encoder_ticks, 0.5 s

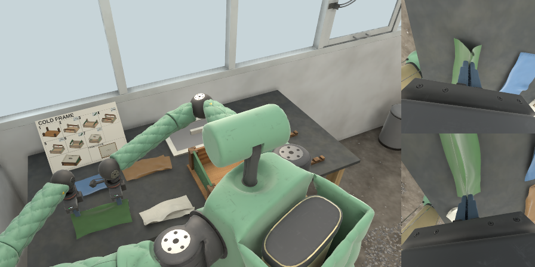R joints 86 12 -100 103 83 -81 24, 639 175 108, 0 0 -100, 93 -38 0, 2. L joints 80 61 -92 111 -99 82 -62, 709 342 108, 0 0 -100, 92 -39 0, 3. Torso joints 699. Base. Camera -295 489 1235, 58 -51 -63, -67 -74 -3
3029,2187,915,3221,2995,1130,2321,2,2964,2744,1000,3316,925,2978,1345,3,699,0,0,2048

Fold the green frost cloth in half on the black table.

3050,2208,936,3181,3027,1113,2255,0,2992,2691,1015,3252,955,3008,1330,5,698,0,0,2048
